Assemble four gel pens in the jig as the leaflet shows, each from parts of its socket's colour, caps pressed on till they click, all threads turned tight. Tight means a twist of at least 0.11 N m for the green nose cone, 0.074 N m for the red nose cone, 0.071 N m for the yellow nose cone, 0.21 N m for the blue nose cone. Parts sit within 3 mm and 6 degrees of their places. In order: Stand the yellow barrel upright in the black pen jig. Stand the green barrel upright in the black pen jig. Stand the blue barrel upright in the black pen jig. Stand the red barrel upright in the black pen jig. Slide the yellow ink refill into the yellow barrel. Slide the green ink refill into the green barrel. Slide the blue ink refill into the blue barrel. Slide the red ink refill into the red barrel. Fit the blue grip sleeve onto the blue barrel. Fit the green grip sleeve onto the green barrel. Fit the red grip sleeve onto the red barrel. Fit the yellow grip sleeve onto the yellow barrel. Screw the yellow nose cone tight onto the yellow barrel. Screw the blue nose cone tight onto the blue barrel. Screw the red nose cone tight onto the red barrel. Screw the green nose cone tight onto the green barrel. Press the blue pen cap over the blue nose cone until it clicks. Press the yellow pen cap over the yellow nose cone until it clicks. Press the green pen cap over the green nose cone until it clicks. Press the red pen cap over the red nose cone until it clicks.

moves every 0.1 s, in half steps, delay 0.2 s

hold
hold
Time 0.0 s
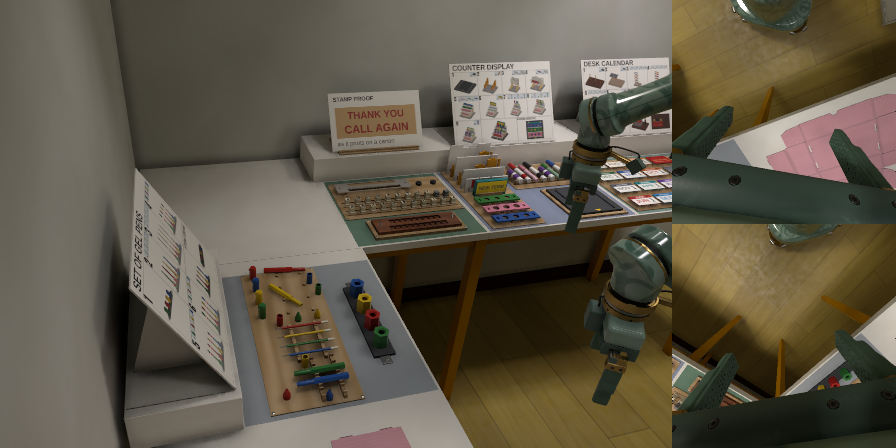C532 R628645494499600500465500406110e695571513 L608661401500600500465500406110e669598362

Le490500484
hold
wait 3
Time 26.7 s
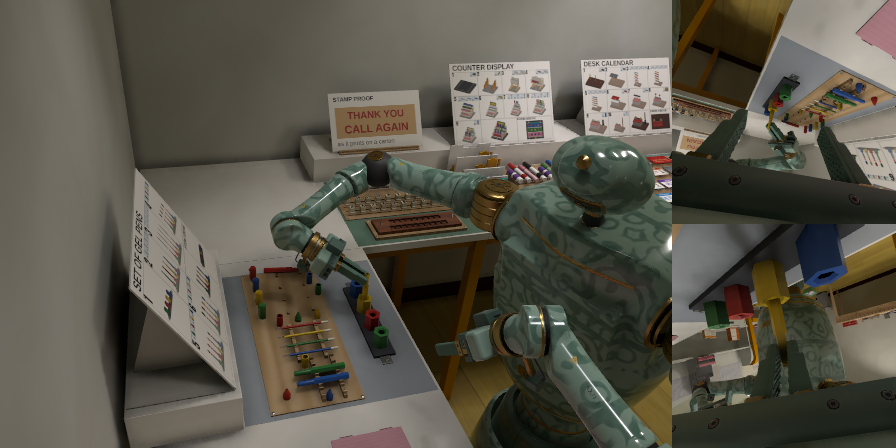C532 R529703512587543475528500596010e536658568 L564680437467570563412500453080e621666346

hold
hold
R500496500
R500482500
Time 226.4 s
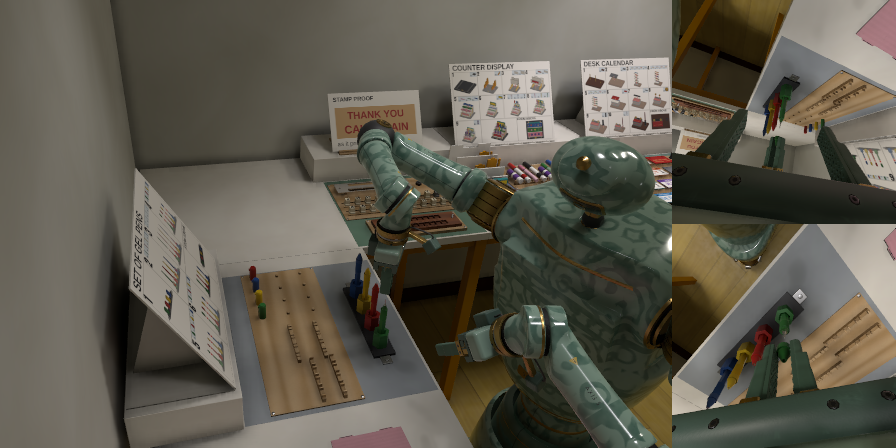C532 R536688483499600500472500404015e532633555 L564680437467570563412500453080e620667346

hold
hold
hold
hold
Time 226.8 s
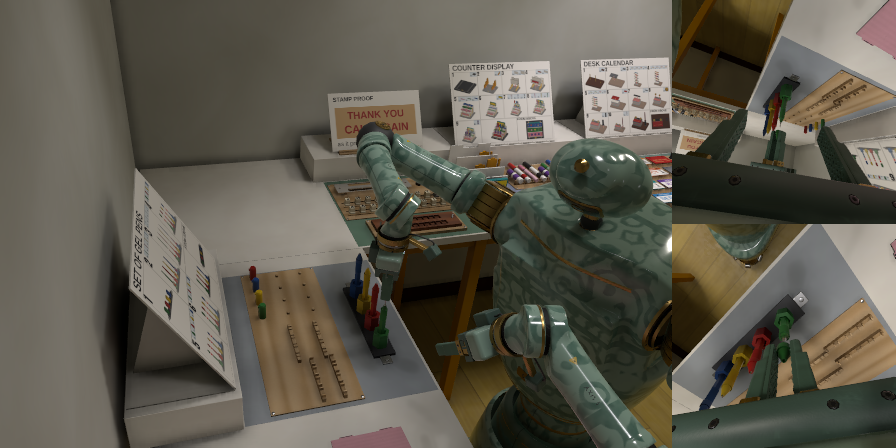C532 R537691483499600500474500403015e531634555 L564680437467570563412500453080e620667346

R502502500
R502508500500500498500
R500518500
R500526500498498500500
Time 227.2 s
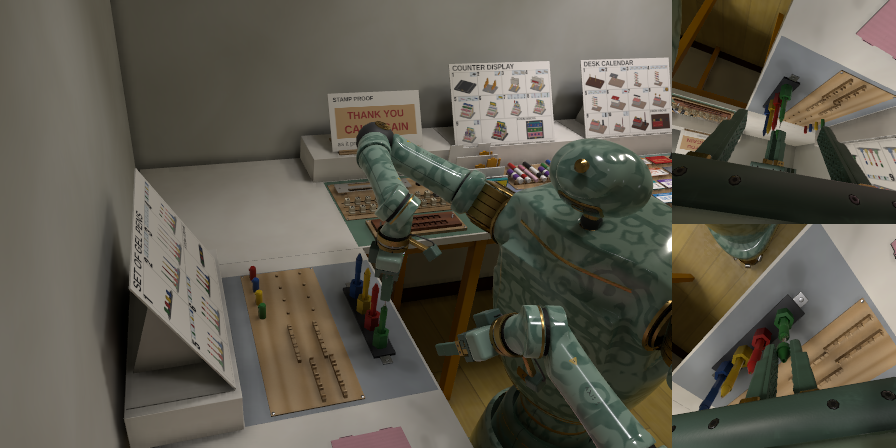C532 R537692483499600500474500403015e531634555 L564680437467570563412500453080e620667346

R500526500498488500500
R502520500500476500500
R500512500500460500500
R502508500500450500500
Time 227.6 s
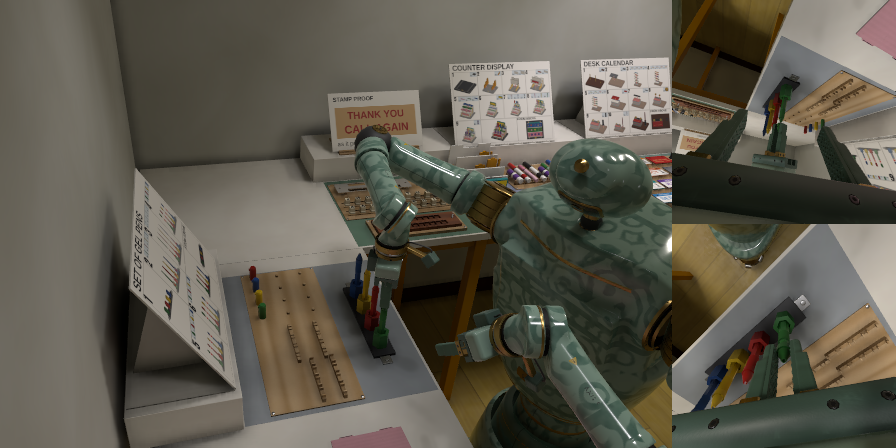C532 R536697483501600499480500402015e530636555 L564680437467570563412500453080e620667346

R502506502500446500500
R502506500500446500500
R500504500500456500500
R500502500500470500500
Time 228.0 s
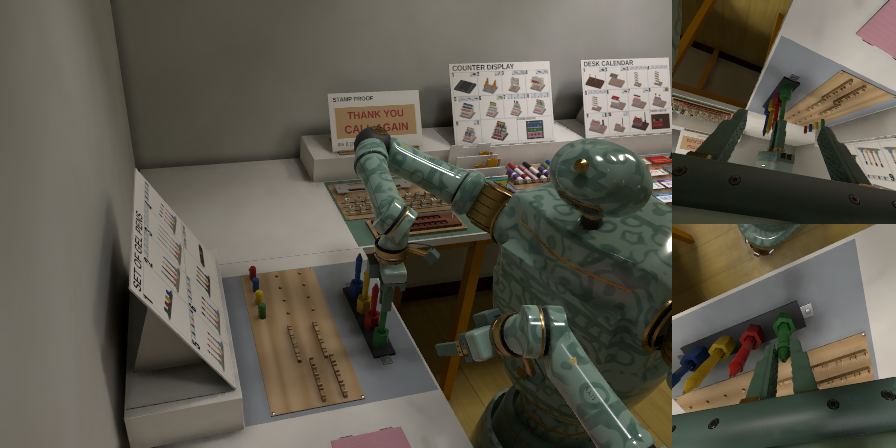C532 R536699483501600500515500401015e530637555 L564680437467570563412500453080e620667346

R500504500498484500500
R502504500500494500505
hold
hold
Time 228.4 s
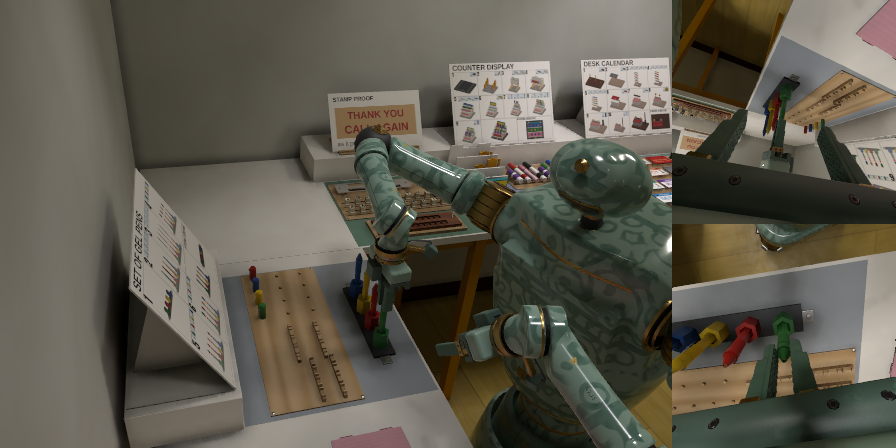C532 R536699483501600500534499406015e530636555 L564680437467570563412500453080e620667346

hold
hold
R500502500500524500500
R500502500500550500500e500500500
R502502500500582500500
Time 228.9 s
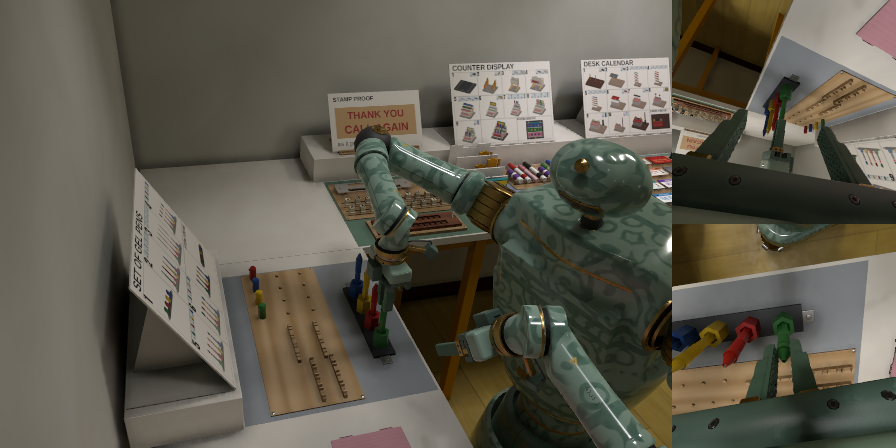C532 R536699483500600500533500406015e530636555 L564680437467570563412500453080e620667346

R502502500500606500500
R502502502500618498500
R500502502500620498500
R502502500502620498500e496508499
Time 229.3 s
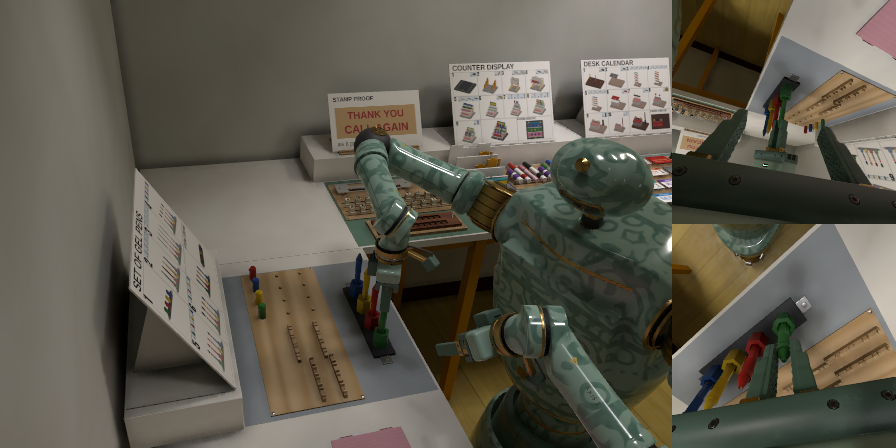C532 R536699483500600500472500404015e530637555 L564680437467570563412500453080e620667346

R502502500502620500500
R502502500502620500500
R502502502502620500500
R502502502502620498500
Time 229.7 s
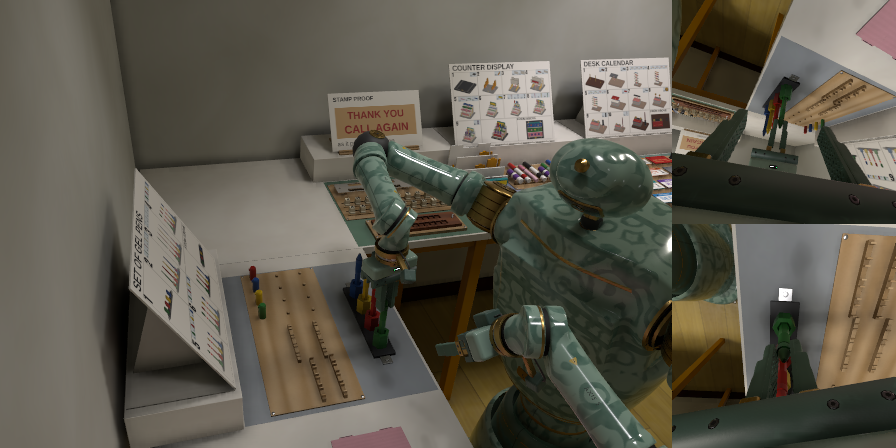C532 R536699483500600500409500458015e529639555 L564680437467570563412500453080e620667346

R502502500500620498500e498510498
R502502500502620500500
R502502500502620500500
R502502500500620500500
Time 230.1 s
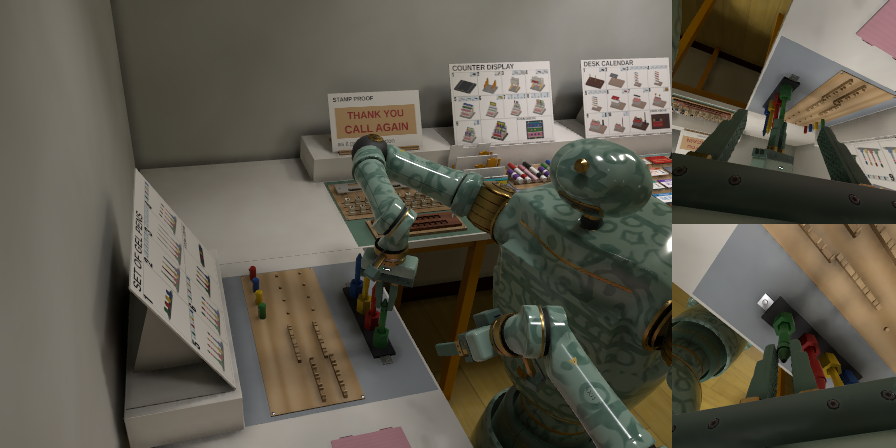C532 R536699483500600500409500541015e529642555 L564680437467570563412500453080e620667346

R502502500500620498500
R502502500502620498500e498508502
R502502500502620498500
R502502500502620500500
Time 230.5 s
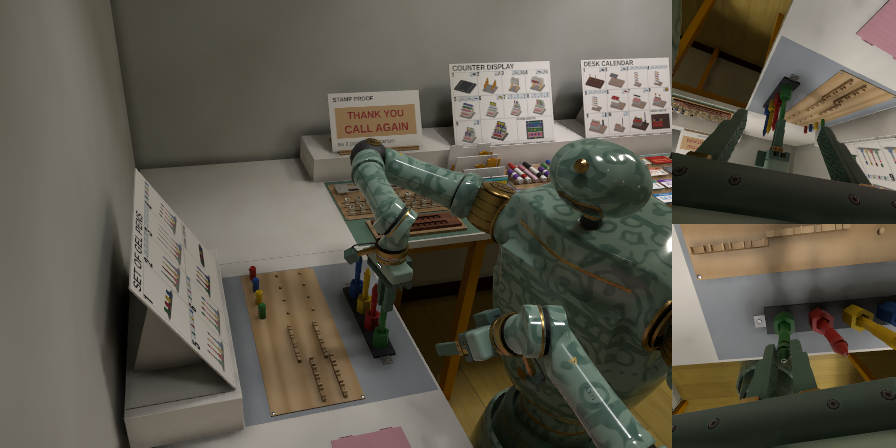C532 R536699483500600500471500596015e528645555 L564680437467570563412500453080e620667346

R502502502502618500500
R500502502502618500500
R502502500502620498500
R502500500502620498500
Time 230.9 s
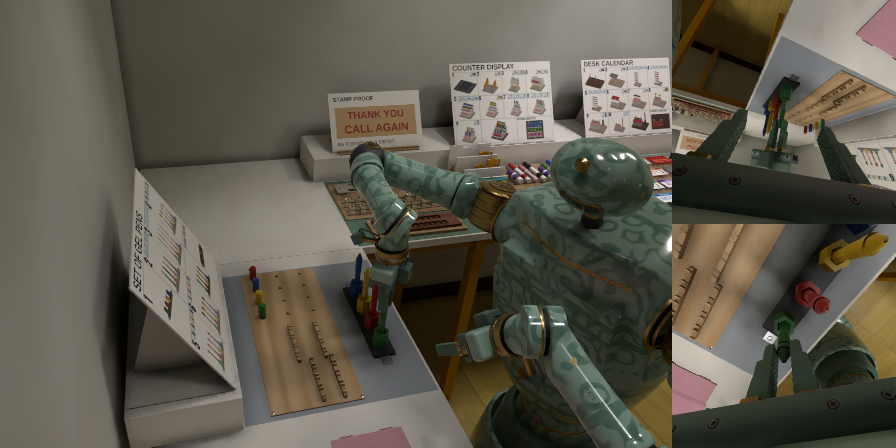C532 R536699483500600500554500584015e528647555 L564680437467570563412500453080e620667346

R502500500502614500500e497510495
R502500500502594500500
R502500502500568500500
R502500502500536500500
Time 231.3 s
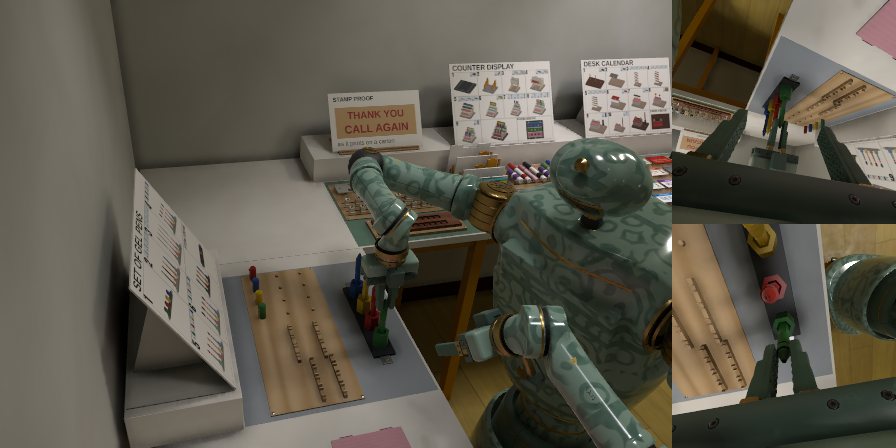C532 R536699483500600500598500517015e527650554 L564680437467570563412500453080e620667346

hold
hold
R500500500500476498510
R500500500500448498509
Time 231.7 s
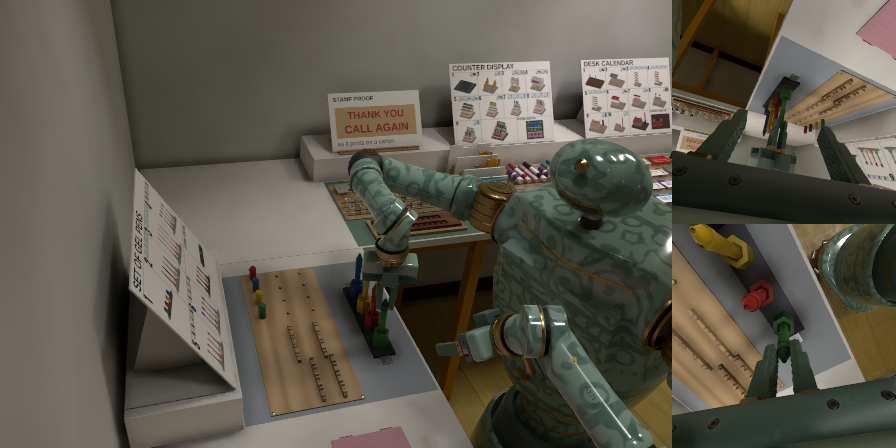C532 R536699483500600500600500494015e527651554 L564680437467570563412500453080e620667346

R502500500500418500500
R502500500500394500500
R500498500498382500500e504480503
R500498500498380500500
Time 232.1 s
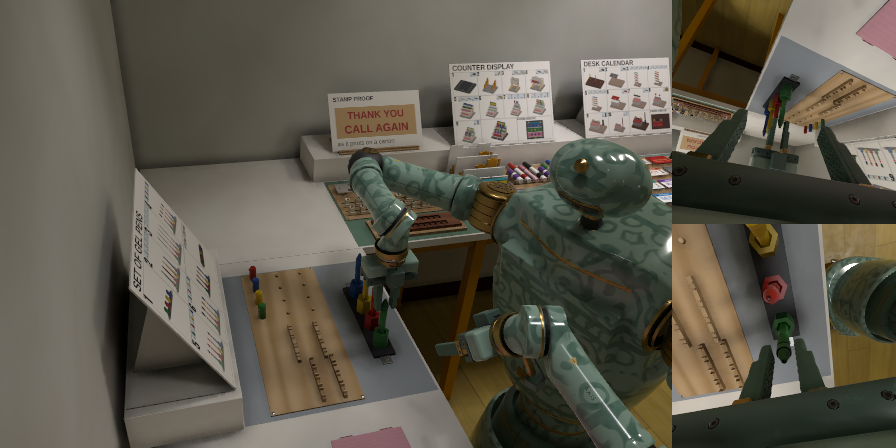C532 R537700483501600501593499537024e527650554 L564680437467570563412500453080e620667346

R500498500498382500500
R502500500500382500500
R500500500498380502500
R502500500498380500500
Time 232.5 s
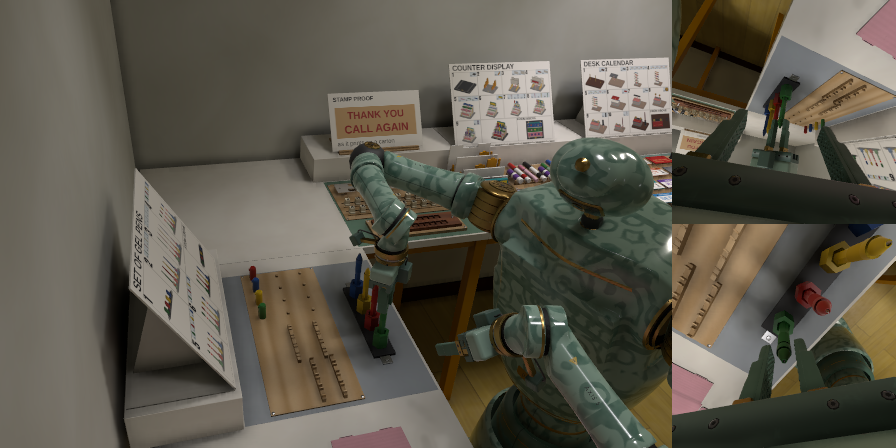C532 R536700483501600500532499595024e528647555 L564680437467570563412500453080e620667346

R502498502500380500500e502482498
R500498500500380500500
R500498500498380500500
R502498500498380500500
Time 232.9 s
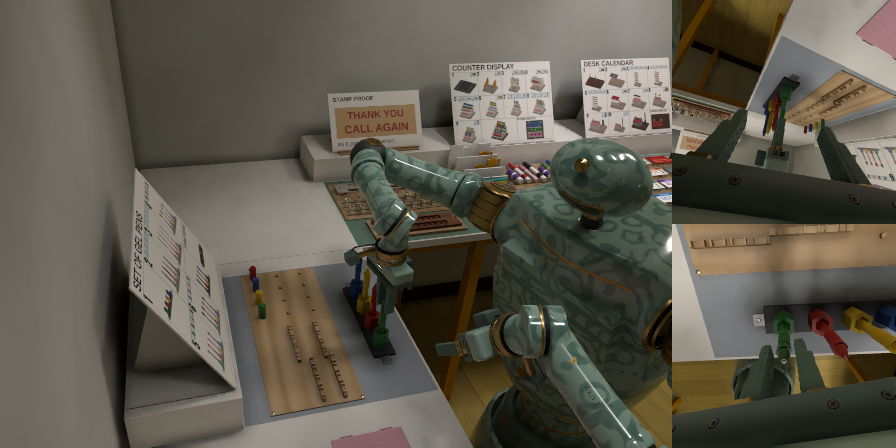C532 R536700483500600501447499585024e528644554 L564680437467570563412500453080e620667346

R502500502498380500500e504484499
R500500500500382500500
R500498500500382500500
R502498500498380500500
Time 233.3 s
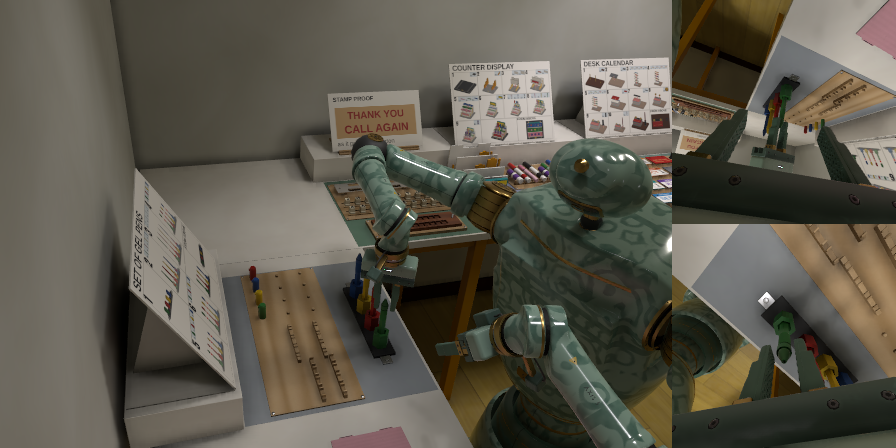C532 R536700483500600501401500515024e529642555 L564680437467570563412500453080e620667346

R502500500498380500500
R500500500500380500500
R500498500500380500500e504484499
R500498500500386500500
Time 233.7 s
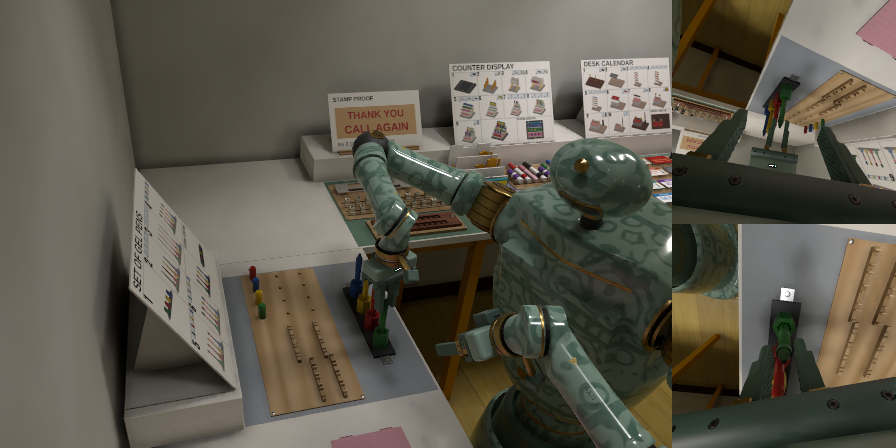C532 R536700483500600500425500434024e529639555 L564680437467570563412500453080e620667346

R502498502500406500500
R502500502500430498487
R500500500500462498500
hold
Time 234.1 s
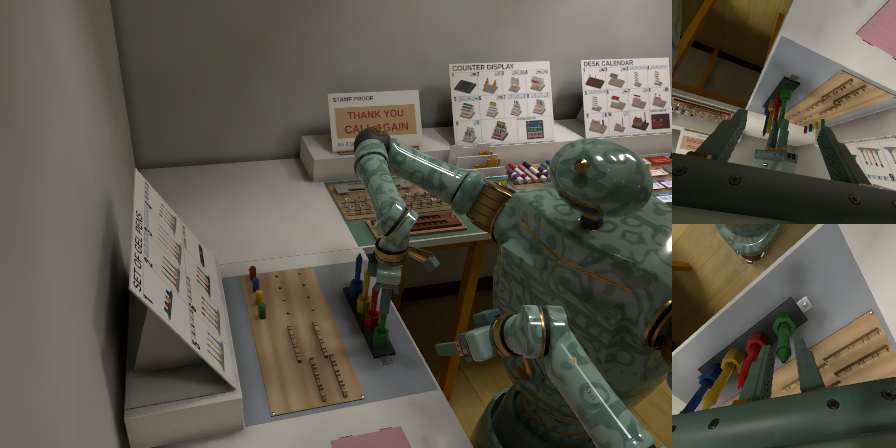C532 R536700483500600500490500401024e530637554 L564680437467570563412500453080e620667346

hold
R502498500500504502496
R502500500500524502500
R502500500500552500500
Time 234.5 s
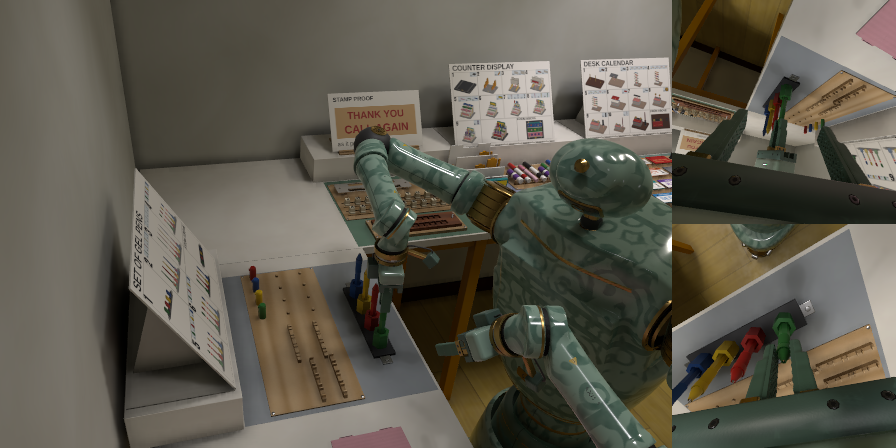C532 R536700483500600501500501400015e530637554 L564680437467570563412500453080e620667346

R500500500500584500500
R500500500500608500500e499506504
R500500500500618500500
R502500500500622502500
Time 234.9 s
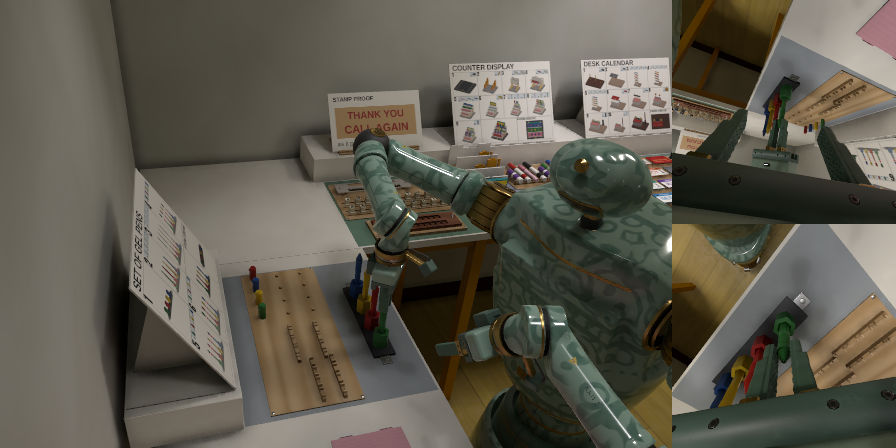C532 R536700483500600501457501410015e530638554 L564680437467570563412500453080e620667346

R502500500500622502500
R500500500500622500500
R500500500500622500500
R502500500502622500500e498506502
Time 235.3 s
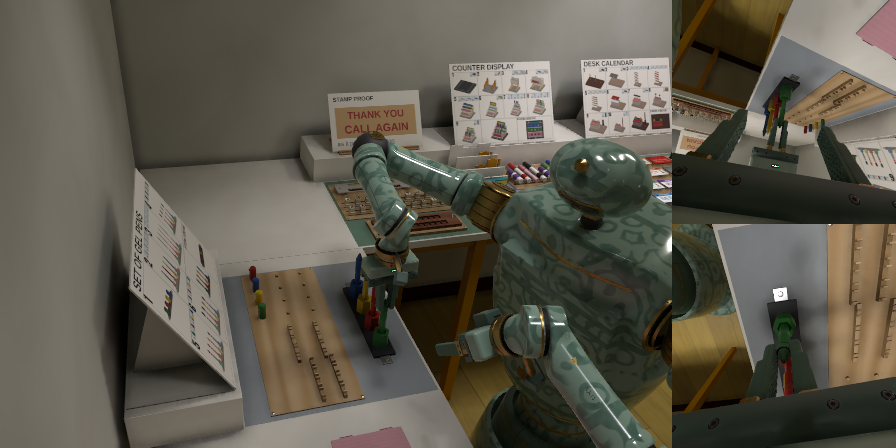C532 R536700483500600500403500476015e529640555 L564680437467570563412500453080e620667346

R502500500502622500500
R502500500502622500500
R502500500502622500500
R502500502502622500500
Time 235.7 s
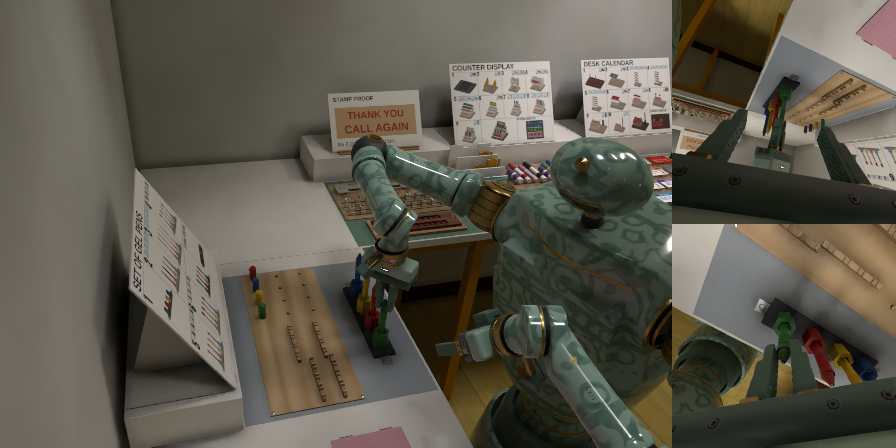C532 R536700483500600500420500560015e529642555 L564680437467570563412500453080e620667346

R500500502500622500500
R502500500500622500500e498512498
R502500500502622500500
R500502500502622500500
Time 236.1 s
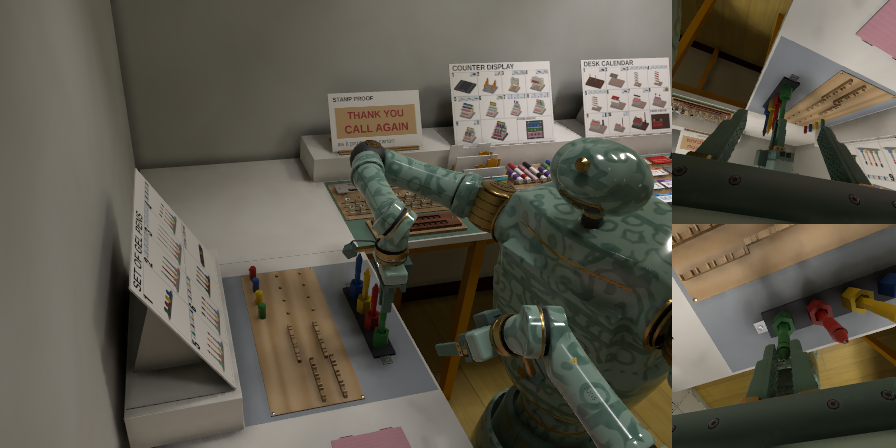C532 R536700483500600500496500600015e528646555 L564680437467570563412500453080e620667346

R500502500502622500500
R502502502502622500500e498510498
R502502500502622500500
R502502500500618500500
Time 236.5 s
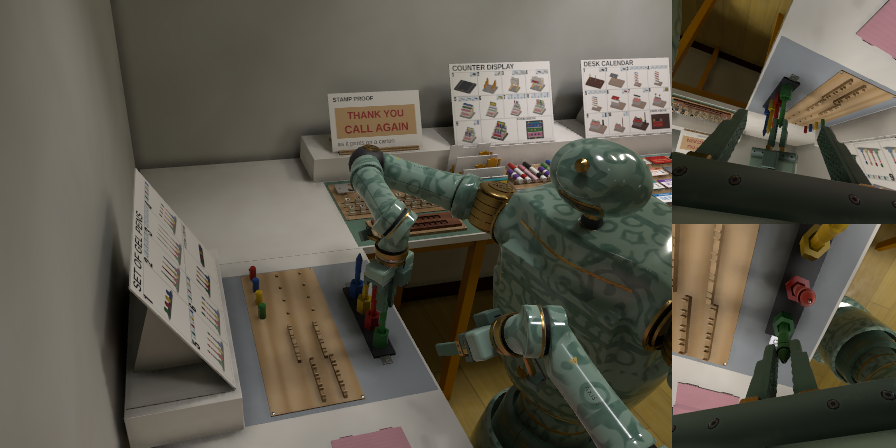C532 R536700483500600500575500566015e528649554 L564680437467570563412500453080e620667346

R502502500500596500500
R502502500500570500500
R502502500500538500500
R500502500500514498500
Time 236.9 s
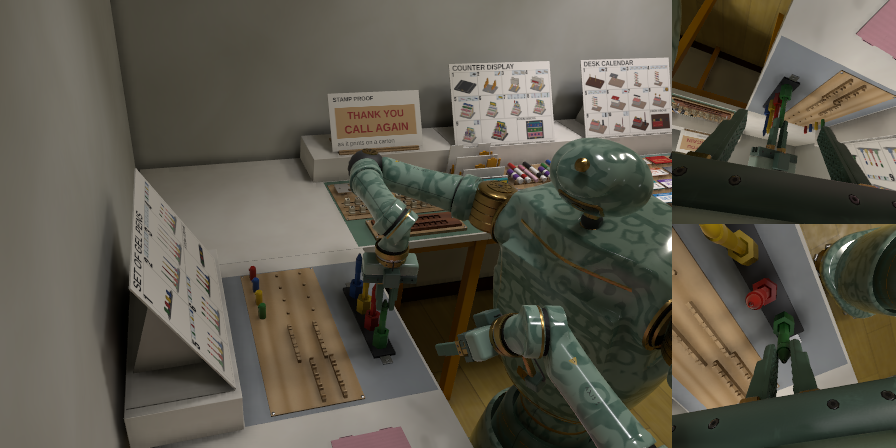C532 R536700483500600500600500496015e527651554 L564680437467570563412500453080e620667346

hold
hold
R502502500500474500510
R502502500500446500509
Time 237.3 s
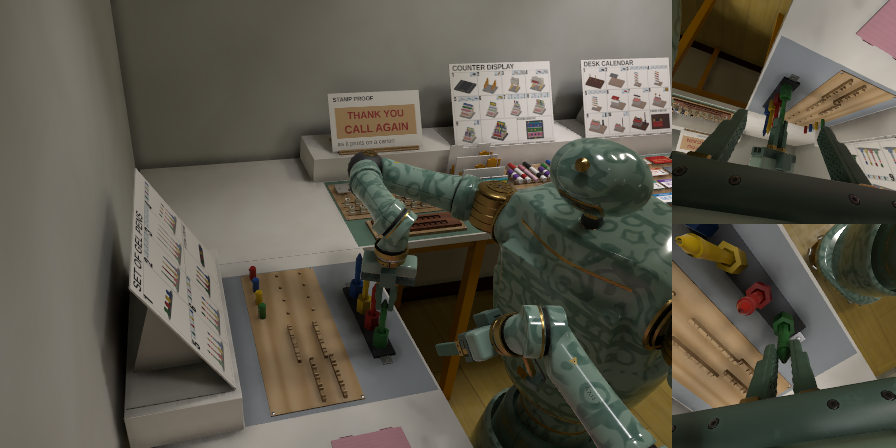C532 R536700483500600500599500484015e527652554 L564680437467570563412500453080e620667346

R502500500500416500500
R502498500500394500500e502480502
R500498500500380500500
R500498500498378500500
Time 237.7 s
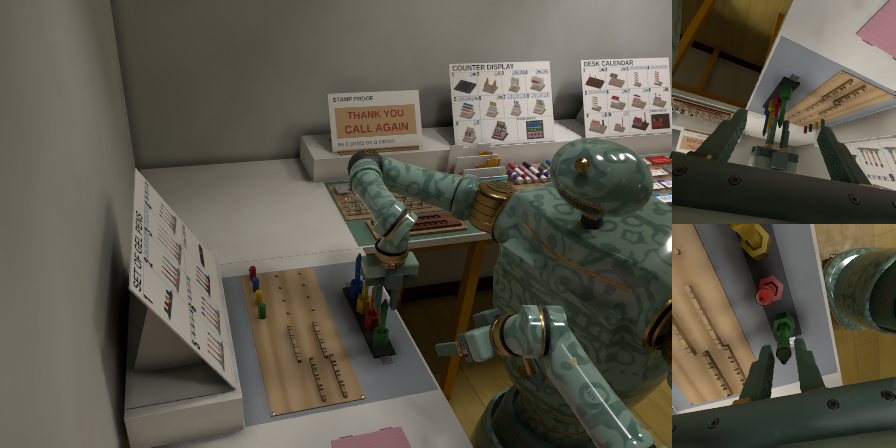C532 R536700483500600501596500529024e527651554 L564680437467570563412500453080e620667346

R502498500500380500500
R500498502500380500500
R500498500500378500500
R500498500498378500500e504482501
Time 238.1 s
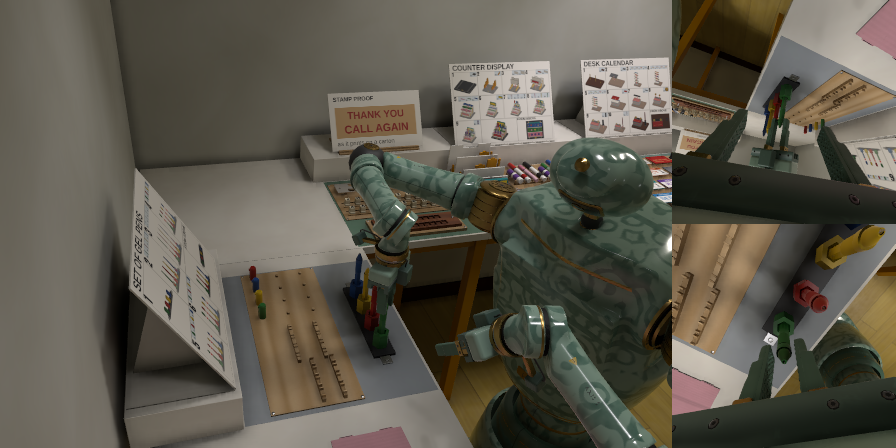C532 R536700483500600501539499592024e528648554 L564680437467570563412500453080e620667346

R502498500498378500500
R502498502500380500500
R500498500500380500500
R500500500500380500500
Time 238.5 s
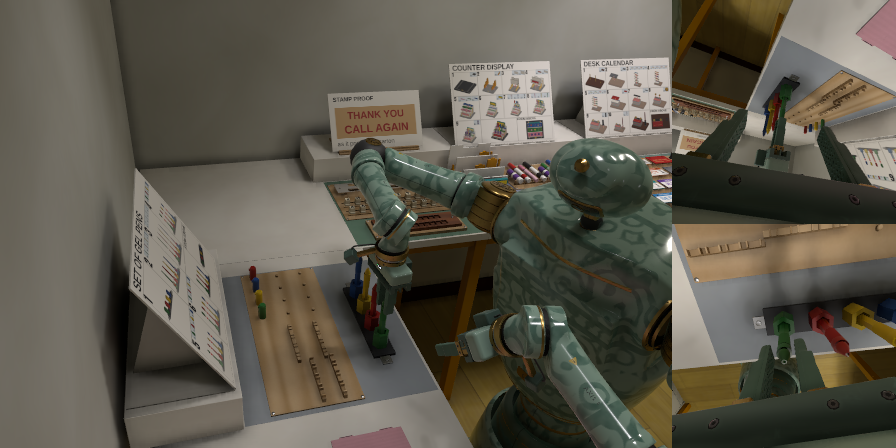C532 R536700483500600500454500589024e528644555 L564680437467570563412500453080e620667346

R500500500500378500500e504480503
R502498500500378500500
R502498500500380500500
R502500500500380498500
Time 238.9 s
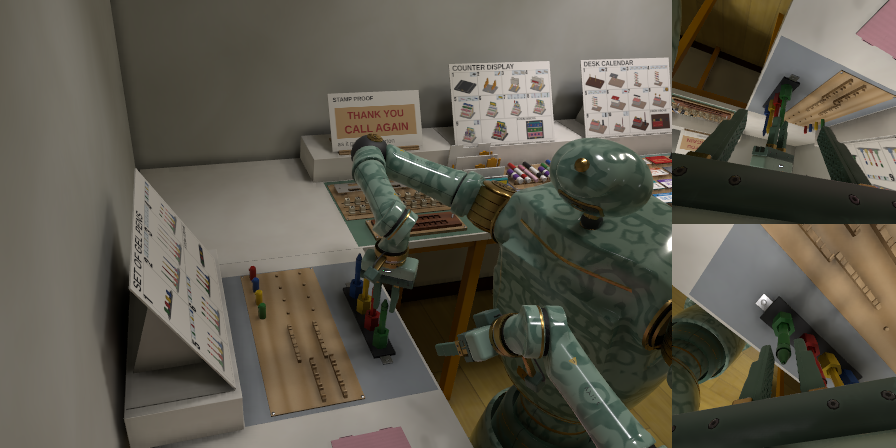C532 R536700483499600501402499521024e529642554 L564680437467570563412500453080e620667346

R500498500500378498500
R500498500500378500500
R500498502498380500500
R502498500500380500500
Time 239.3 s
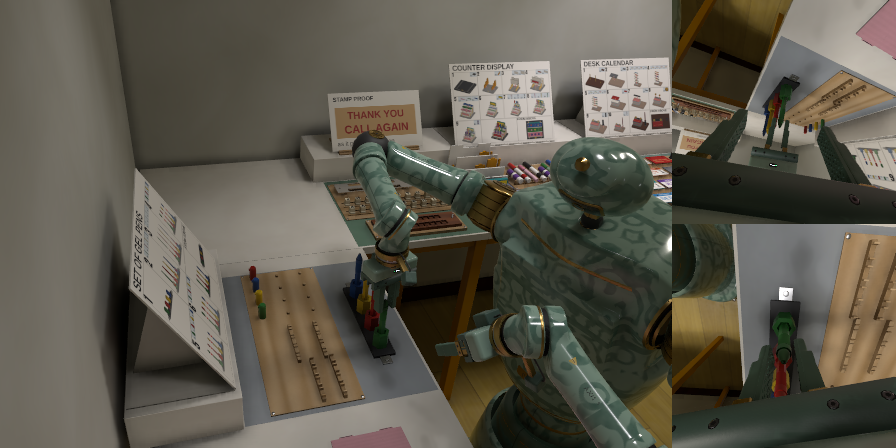C532 R536700483500600501421500438024e529639554 L564680437467570563412500453080e620667346

R502500500500380500500e504484499
R502498500500382500500
R500498500500404500500
R500500500502430500487
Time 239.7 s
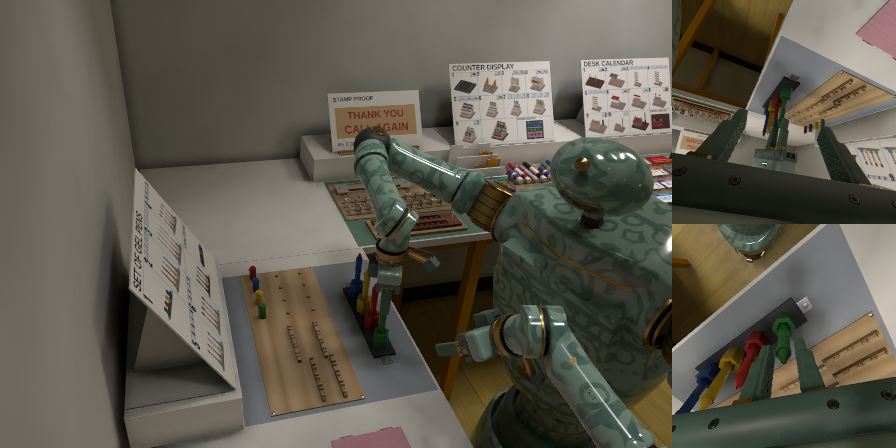C532 R536700483499600500497500400024e530637554 L564680437467570563412500453080e620667346

R500500500502462500500
R502498500500486500500
hold
R500498502500506500500
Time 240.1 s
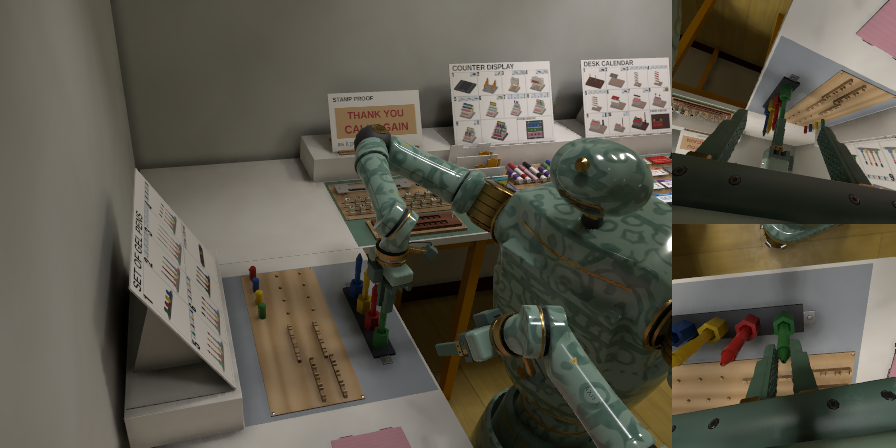C532 R536700483499600501539501408015e530635554 L564680437467570563412500453080e620667346

R500500500500526500495
R502500500500550500500
R502500500500582500500
R502500500500606500500
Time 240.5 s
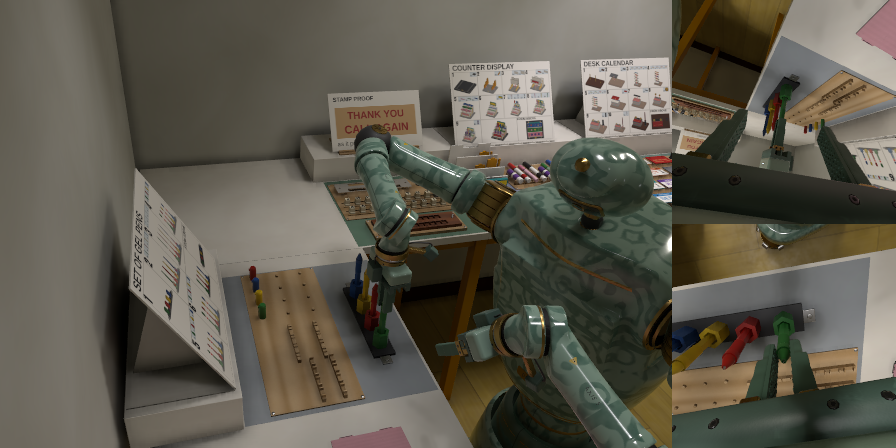C532 R536700483499600501528501404015e530635554 L564680437467570563412500453080e620667346

R502500500500618500500e499504504
R502500500500620500500
R502500500500620500500
R500500500500622500500
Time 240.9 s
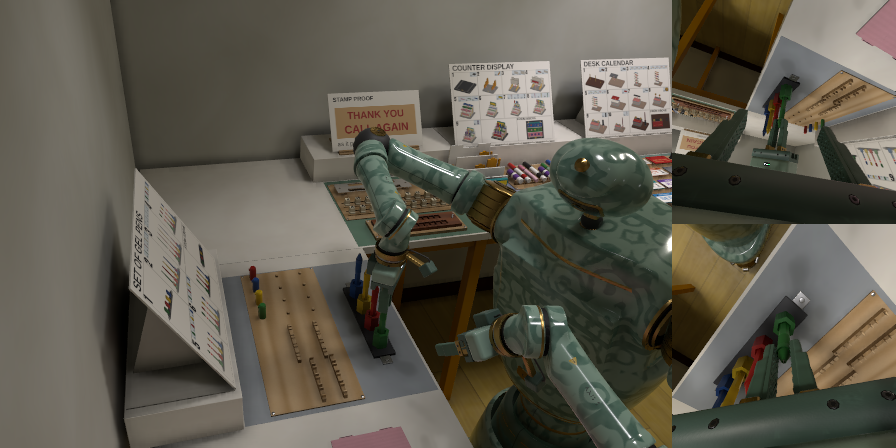C532 R536700483499600501454500411015e530637554 L564680437467570563412500453080e620667346

R500500500498622502500
R502500500500622502500
R500500500500622502500
R500500500500622500500e498510500
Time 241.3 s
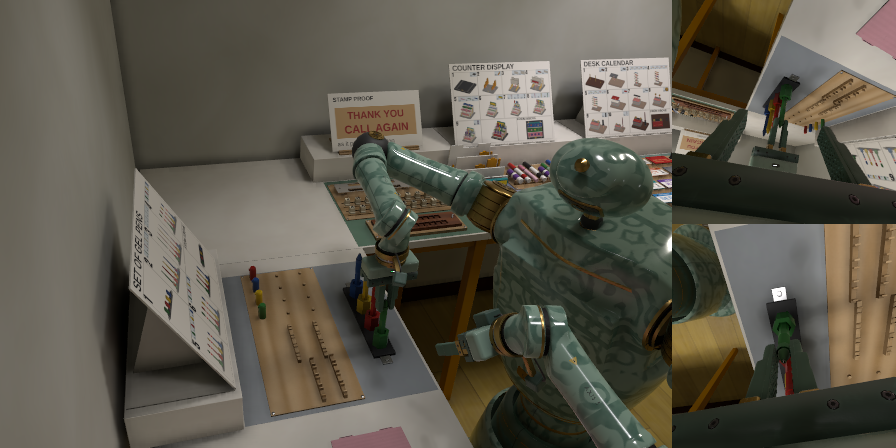C532 R536700483499600501402500479015e529640554 L564680437467570563412500453080e620667346

R500500500500622500500
R500500500500620502500
R500500500500620502500
R502500500500622502500
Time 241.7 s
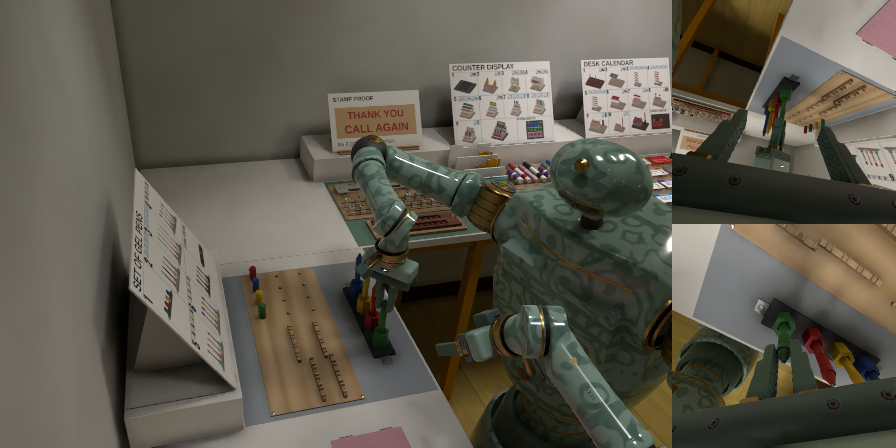C532 R536700483500600501422500562015e529642554 L564680437467570563412500453080e620667346

R500500500500622502500e498508498
R500500500500622500500
R500500500500620500500
R500500500500620500500
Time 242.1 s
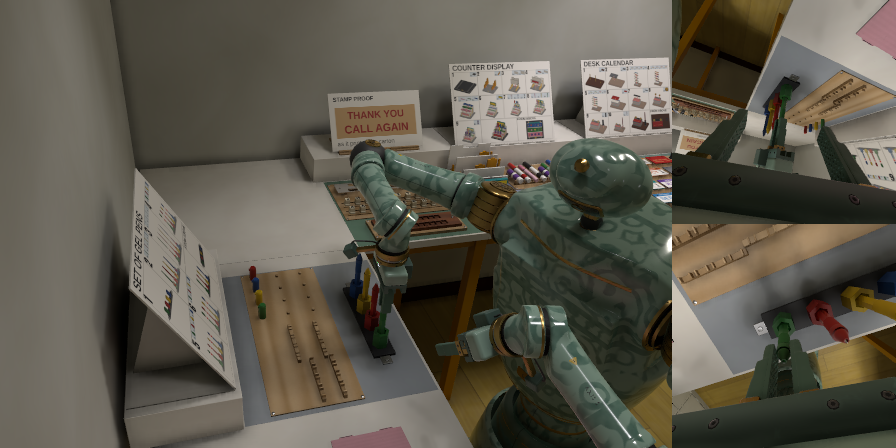C532 R536700483499600500498500600015e528645555 L564680437467570563412500453080e620667346

R502500500500622500500
R502500500500622500500
R502502500500620500500e498512498
R500502500500616500500
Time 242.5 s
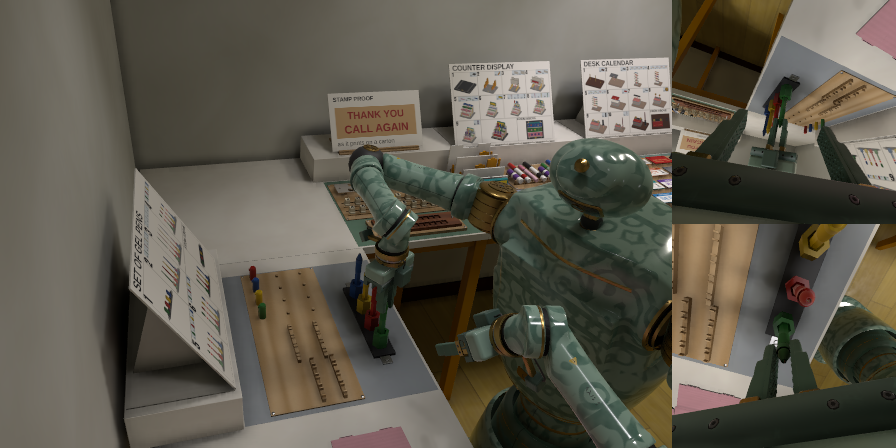C532 R536700483500600500576500565015e528649554 L564680437467570563412500453080e620667346

R500500500500596500500
R500500500500570500500
R502500500500538500500
R502500500500514500500
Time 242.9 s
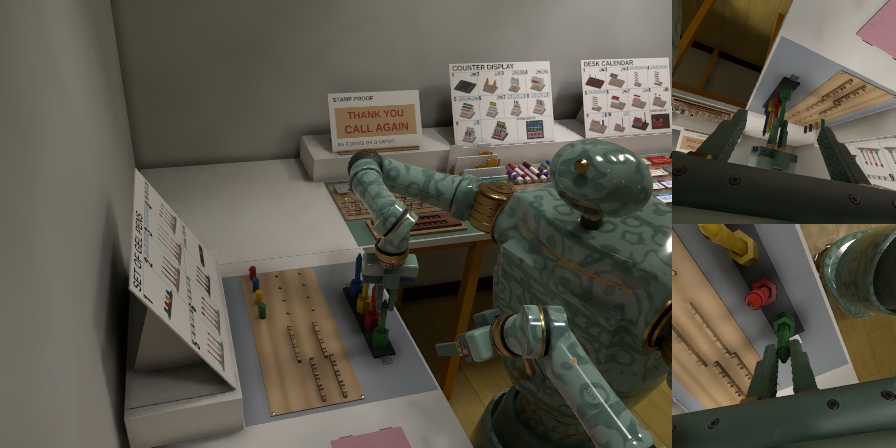C532 R536700483500600500600500495015e527651554 L564680437467570563412500453080e620667346

hold
hold
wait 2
R502500502500476500510
R500500502500448500509
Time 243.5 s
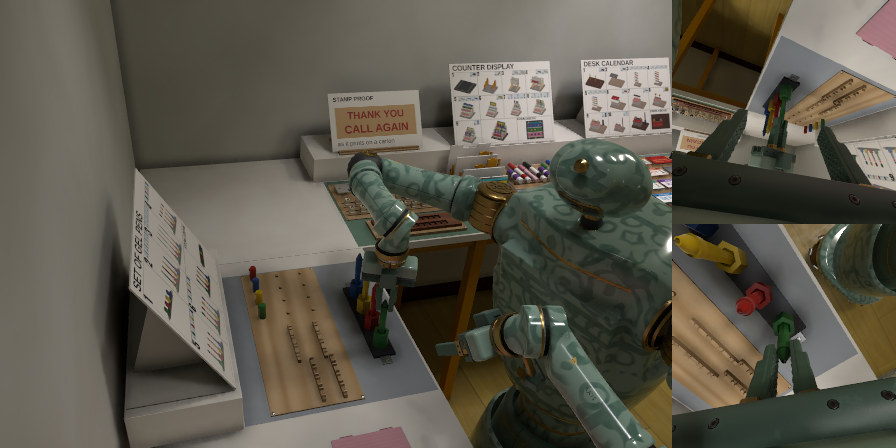C532 R536700483500600500599500484015e527652554 L564680437467570563412500453080e620667346

R500500500500416500500
R500500500500394500500e502482498
R502500500500382500500
R502498500500380500500
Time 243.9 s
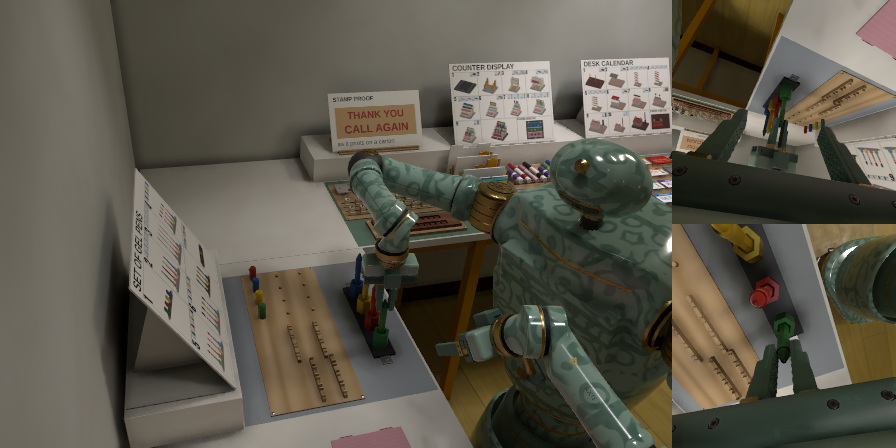C532 R536700483500600500598500519015e527651554 L564680437467570563412500453080e620667346

R502498500500378500500
R500498500500378500500
R500498500500380500500e502482500
R500498500500380500500
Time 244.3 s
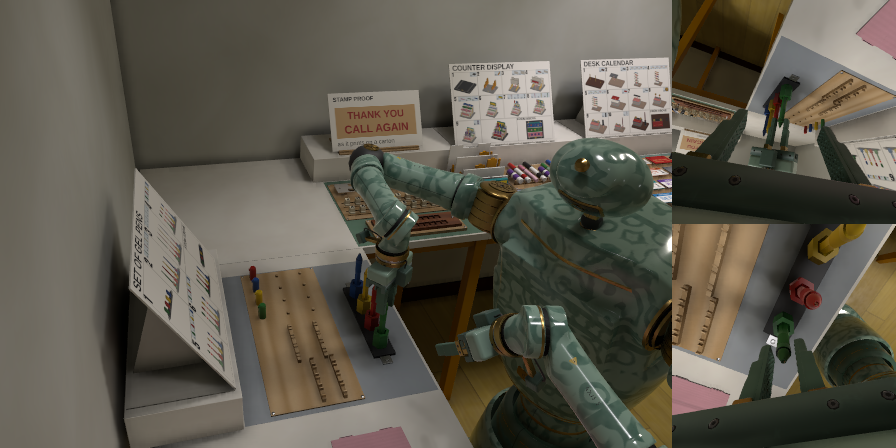C532 R537700483500600500550500587024e528648554 L564680437467570563412500453080e620667346

R500498500500380500500
R502500500500380500500
R502500502500380500500e504484501
R500498500500378500500
